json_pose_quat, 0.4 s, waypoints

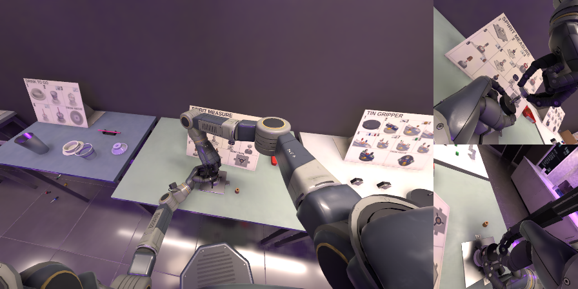R 464 -47 158, 0 0 -100, -88 -47 0, 20, tips 14 27 124, 24 62 125, 6 62 125, -10 43 56, -22 42 51. L 464 -45 96, -1 -100 0, -100 1 -1, 28, tips 15 -17 124, 15 -74 125, 7 -45 62, -10 -43 56, -22 -42 50. Base. Head -9 50. Camera 110 -11 730, 64 -10 -76, -15 -99 0
{"right": {"position": [0.464, -0.047, 0.158], "rotation": [0.002, -0.857, 0.515, 0.001], "gripper": 0.020, "thumb": [0.014, 0.027, 0.124], "index": [0.024, 0.062, 0.125], "middle": [0.006, 0.062, 0.125], "ring": [-0.010, 0.043, 0.056], "little": [-0.022, 0.042, 0.051]}, "left": {"position": [0.464, -0.045, 0.096], "rotation": [0.500, 0.497, -0.504, 0.499], "gripper": 0.028, "thumb": [0.015, -0.017, 0.124], "index": [0.015, -0.074, 0.125], "middle": [0.007, -0.045, 0.062], "ring": [-0.010, -0.043, 0.056], "little": [-0.022, -0.042, 0.050]}, "base": [0.000, 0.000, 0.000], "head": [-0.151, 0.868]}

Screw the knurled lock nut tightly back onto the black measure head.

{"right": {"position": [0.462, -0.048, 0.150], "rotation": [0.002, -0.857, 0.516, -0.001], "gripper": 0.005, "thumb": [0.016, 0.044, 0.120], "index": [0.022, 0.053, 0.122], "middle": [0.006, 0.054, 0.122], "little": [-0.021, 0.042, 0.051]}, "left": {"position": [0.465, -0.045, 0.096], "rotation": [0.501, 0.497, -0.504, 0.498], "gripper": 0.013, "thumb": [0.016, -0.035, 0.121], "index": [0.016, -0.057, 0.122], "middle": [0.007, -0.044, 0.063], "little": [-0.021, -0.042, 0.050]}, "base": [0.000, -0.001, 0.000], "head": [-0.153, 0.868]}
